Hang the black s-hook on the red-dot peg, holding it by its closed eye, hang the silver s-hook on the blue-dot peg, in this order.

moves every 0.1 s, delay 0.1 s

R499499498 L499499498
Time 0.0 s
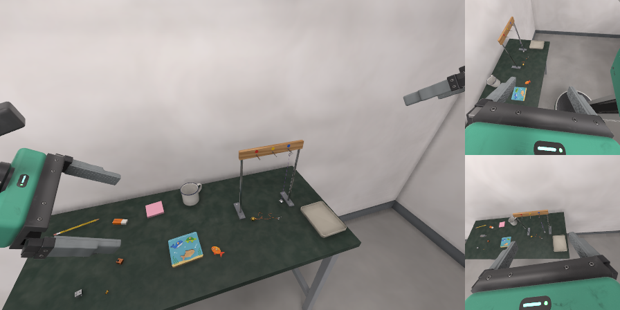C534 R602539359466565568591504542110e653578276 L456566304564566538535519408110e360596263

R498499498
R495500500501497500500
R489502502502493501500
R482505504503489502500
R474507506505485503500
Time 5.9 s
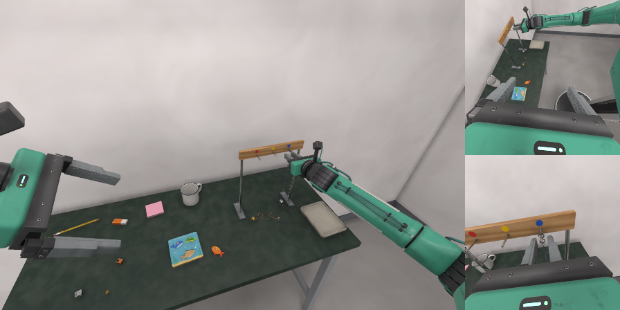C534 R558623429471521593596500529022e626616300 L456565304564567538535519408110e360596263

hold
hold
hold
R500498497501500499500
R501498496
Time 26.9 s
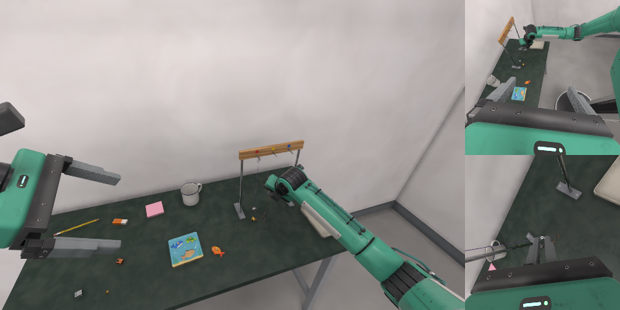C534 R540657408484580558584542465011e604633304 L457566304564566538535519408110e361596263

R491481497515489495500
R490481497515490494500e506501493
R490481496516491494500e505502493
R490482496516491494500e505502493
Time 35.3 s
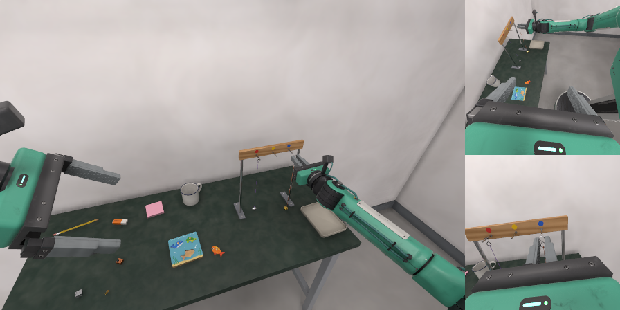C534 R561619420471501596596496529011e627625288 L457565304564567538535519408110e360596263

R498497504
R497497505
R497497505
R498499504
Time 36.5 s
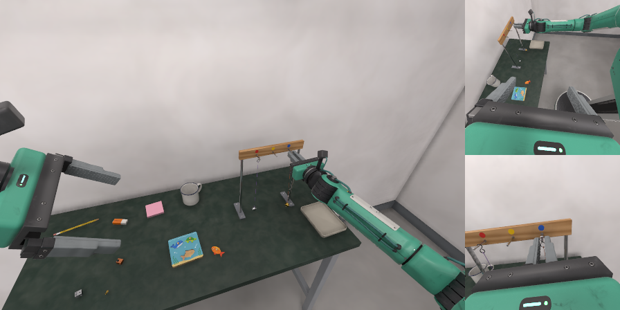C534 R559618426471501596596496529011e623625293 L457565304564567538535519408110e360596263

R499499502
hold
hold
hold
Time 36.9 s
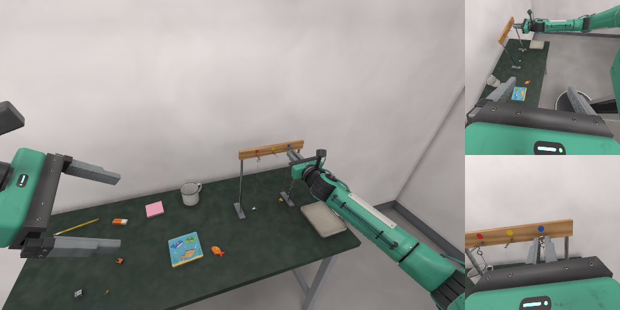C534 R559618428471500596596496529011e623625295 L457565304564567538535519408110e360596263

hold
hold
hold
hold
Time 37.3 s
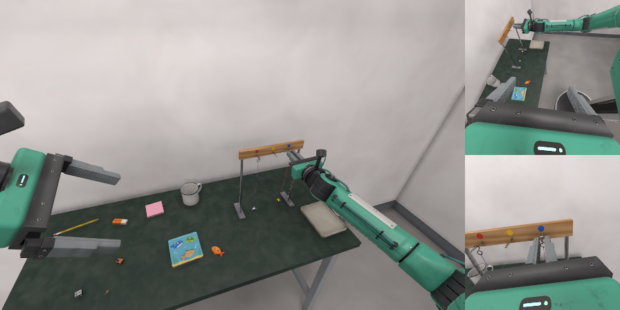C534 R559618427471500596596496529011e623625295 L457565304564567538535519408110e360596263

hold
hold
hold
hold
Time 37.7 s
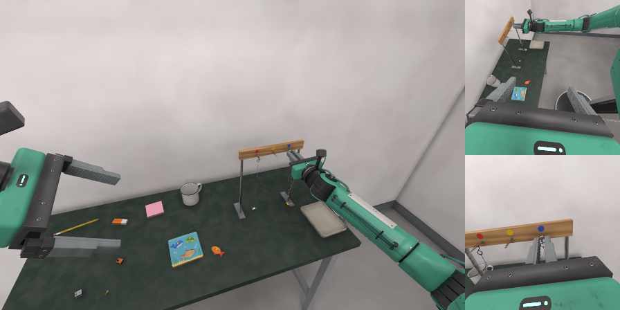C534 R559618427471500596596496529011e623625294 L457565304564567538535519408110e360596263

hold
hold
hold
hold
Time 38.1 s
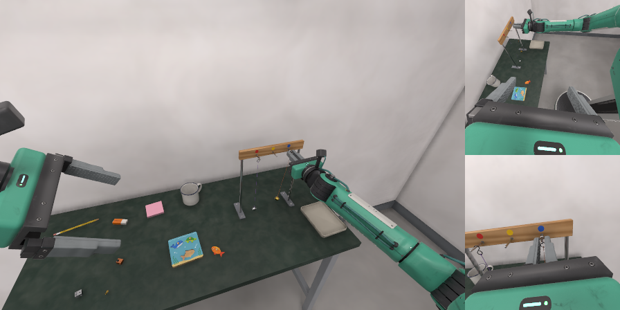C534 R559618427471501596596496529011e623625294 L457565304564567538535519408110e360596263

hold
hold
hold
hold
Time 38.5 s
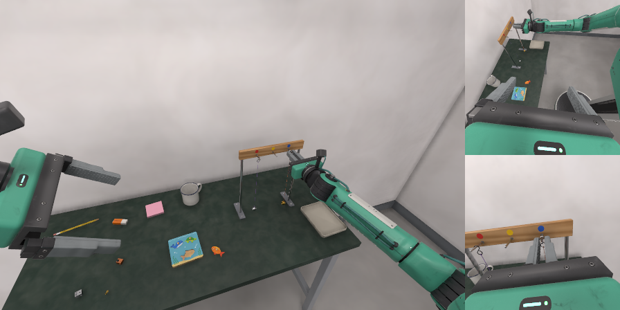C534 R559618427471501596596496529011e623625294 L457565304564567538535519408110e360596263

hold
hold
R500499498500500500511
hold
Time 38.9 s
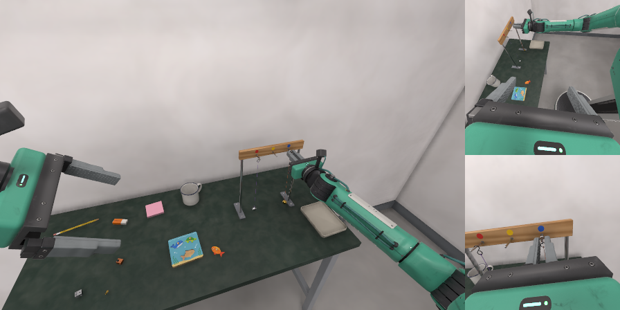C534 R559618427471500596596496529011e623625294 L457565304564567538535519408110e360596263

hold
hold
hold
hold
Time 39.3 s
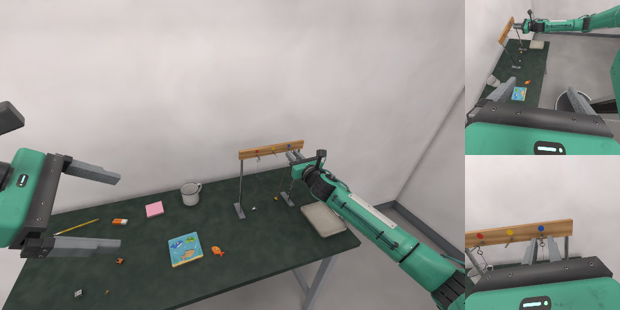C534 R559619427471501596596496529022e623624294 L457565304564567538535519408110e360596263

hold
R502499492
R504500484
R507500478497500499500
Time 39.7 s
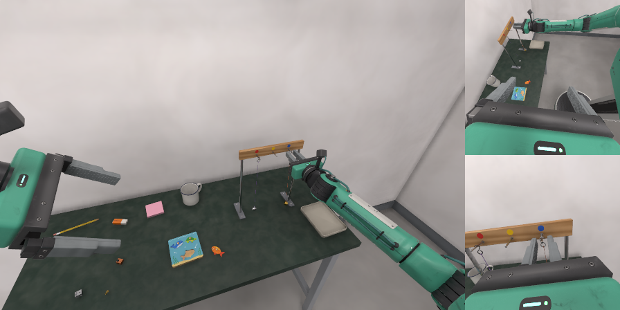C534 R559619426471501596596496529022e623625294 L456565304564567538535519408110e360596263

R507500476493500498500
R506500479488500497500
R505501482484500496500
R506501484482500495500e524446512
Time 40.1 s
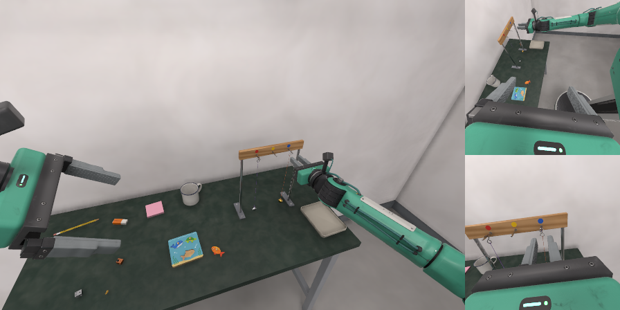C534 R561620418471511595595497530022e633615290 L457565304564567538535519408110e360596263

R506502484481500495500
R505501484481500495500
R505500484481501495500
R504501484481501495500
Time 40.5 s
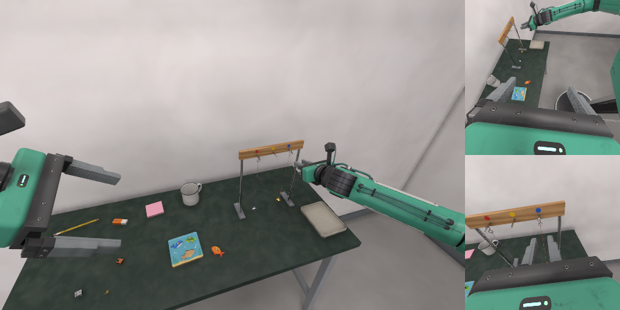C534 R564621412473537589595498530022e642594294 L457565304564567538535519408110e360596263

R503500484481500495500
R504500484481500495500
R504500484482500495500
R503500485483500495500
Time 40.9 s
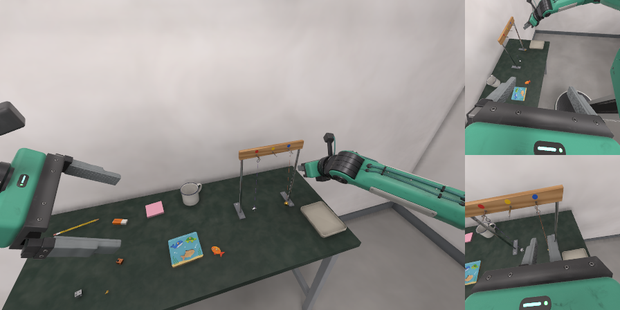C534 R566622405477561576596499530022e643585297 L457565304564567538535519408110e360596263

R503499487486500496500
R502499489489500498500
R501499492493500499500
R500499496497500499500
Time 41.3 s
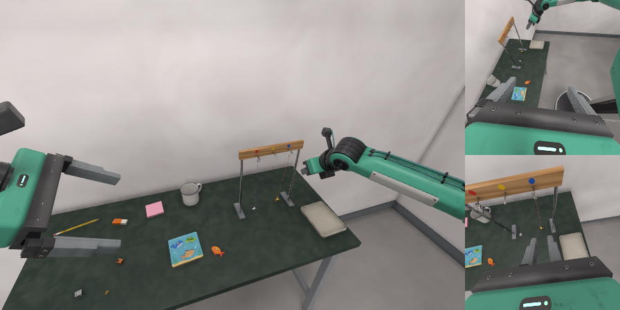C534 R567622400481577561595500530022e642584299 L456565304564567538535519408110e360596263

hold
hold
hold
hold
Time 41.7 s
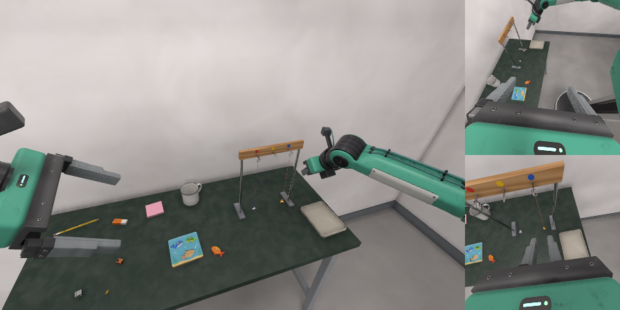C534 R567622400481579559595500530022e642584300 L456565304564567538535519408110e360596263

hold
hold
hold
hold
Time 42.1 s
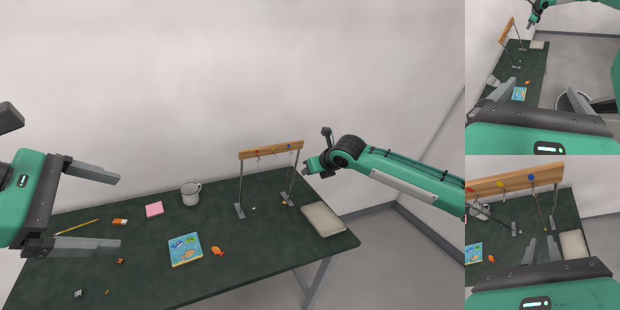C534 R567622400481579559595500530022e642584300 L456565304564567538535519408110e360596263

hold
hold
hold
hold
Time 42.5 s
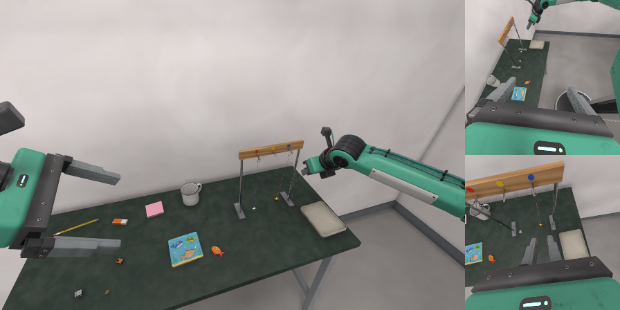C534 R567622400481579559595500530022e642584300 L456565304564567538535519408110e360596263

hold
hold
hold
hold
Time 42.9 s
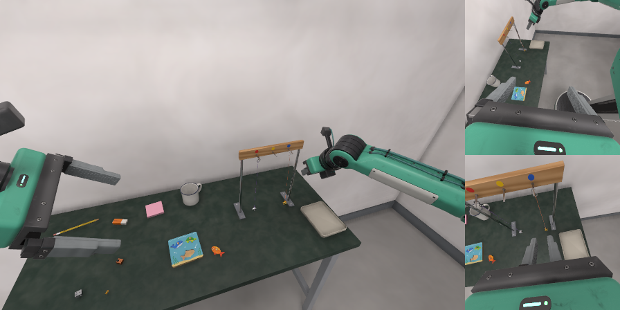C534 R567622400481579559595500530022e642584300 L456565304564567538535519408110e360596263

hold
hold
hold
hold
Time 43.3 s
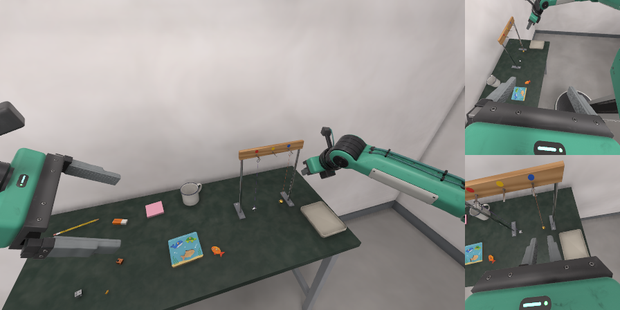C534 R567622400481579559595500530022e642584300 L456565304564567538535519408110e360596263

hold
hold
hold
hold
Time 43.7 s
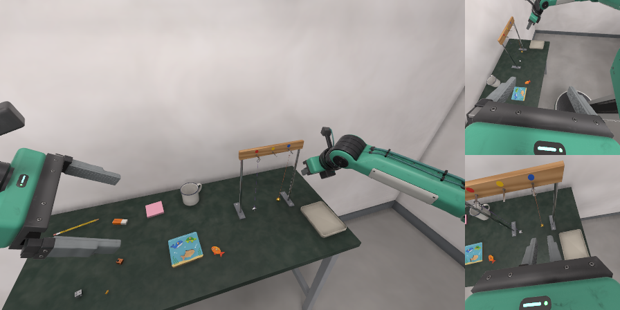C534 R567622400481579559595500530022e642584300 L456565304564567538535519408110e360596263

hold
hold
hold
hold
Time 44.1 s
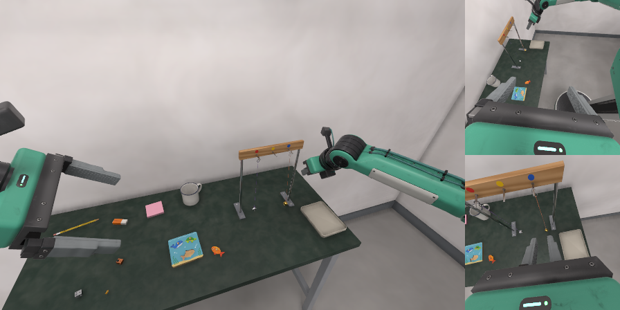C534 R567622400481579559595500530022e642584300 L456565304564567538535519408110e360596263

hold
hold
hold
hold
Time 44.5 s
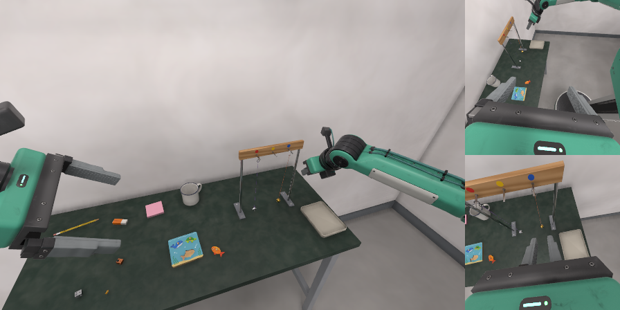C534 R567622400481579559595500530022e642584300 L456565304564567538535519408110e360596263

hold
hold
hold
hold
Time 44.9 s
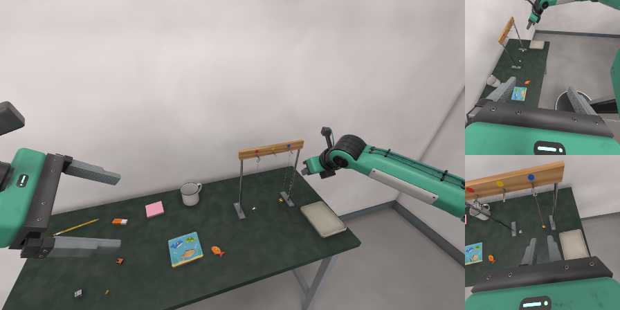C534 R567622400481579559595500530022e642584300 L456565304564567538535519408110e360596263

hold
hold
hold
hold
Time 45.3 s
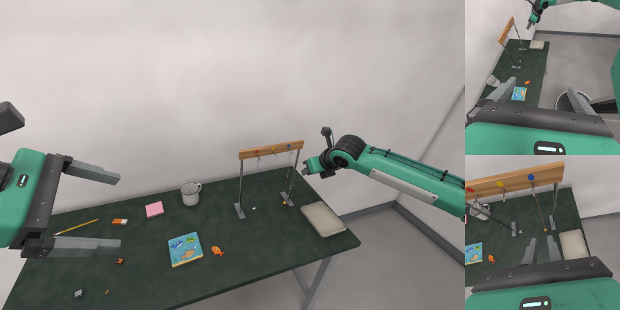C534 R567622400481579559595500530022e642584300 L456565304564567538535519408110e360596263

hold
hold
hold
hold
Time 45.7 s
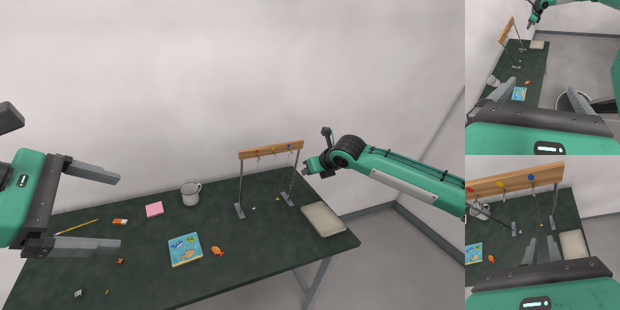C534 R567622400481579559595500530022e642584300 L456565304564567538535519408110e360596263

hold
hold
hold
hold
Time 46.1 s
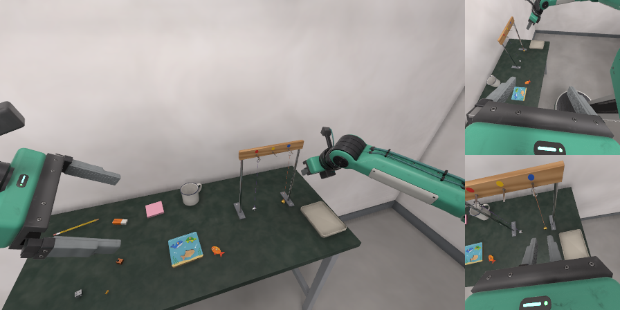C534 R567622400481579559595500530022e642584300 L456565304564567538535519408110e360596263

hold
hold
hold
hold
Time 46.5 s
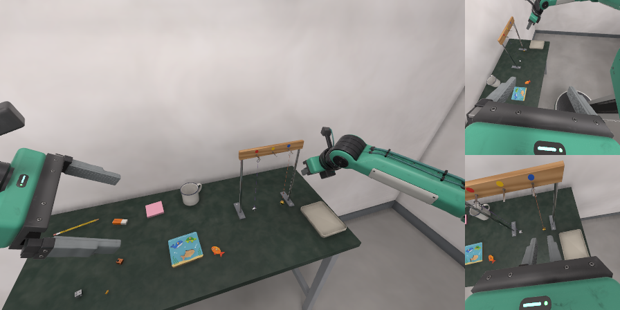C534 R567622400481579559595500530022e642584300 L456565304564567538535519408110e360596263

hold
hold
hold
hold
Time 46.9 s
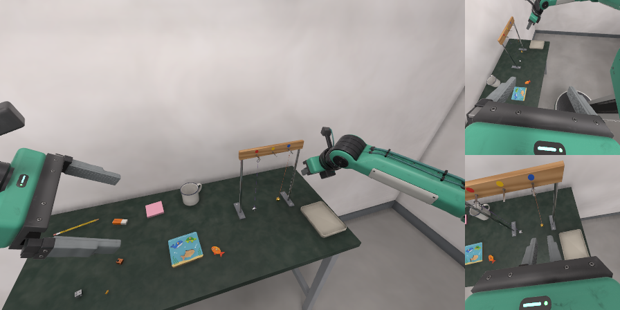C534 R567622400481579559595500530022e642584300 L456565304564567538535519408110e360596263

hold
hold
hold
hold
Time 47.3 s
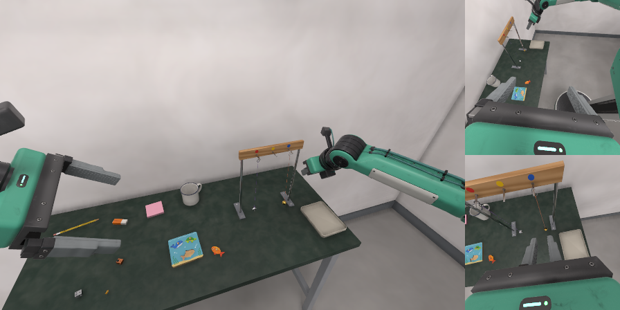C534 R567622400481579559595500530022e642584300 L456565304564567538535519408110e360596263

hold
hold
hold
hold
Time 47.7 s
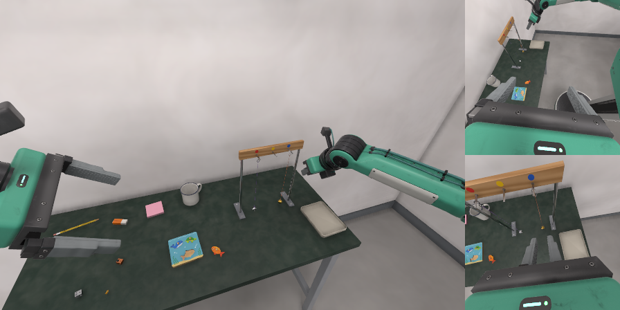C534 R567622400481579559595500530022e642584300 L456565304564567538535519408110e360596263

hold
hold
hold
hold
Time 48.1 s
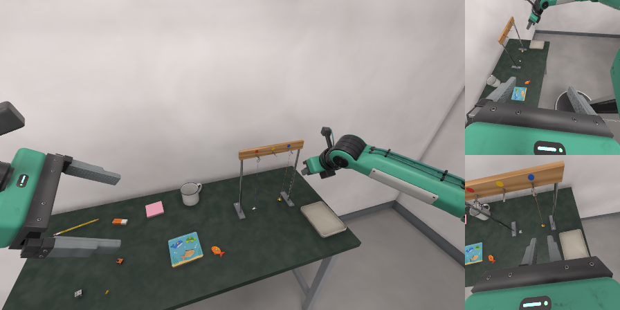C534 R567622400481579559595500530022e642584300 L456565304564567538535519408110e360596263

done
